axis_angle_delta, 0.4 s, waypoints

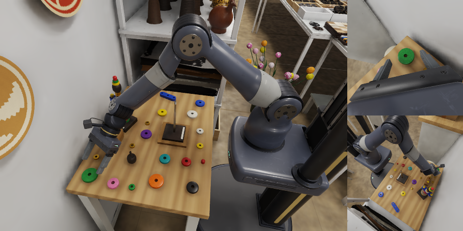R 657 226 53, 35 62 -70, 87 -49 0, 80. Base. Camera 310 577 677, 12 -72 -68, -98 -19 2

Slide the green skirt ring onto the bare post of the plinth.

position: 1.1 2.1 -3.6; gripper: 7.2
base: 0.0 0.0 0.0
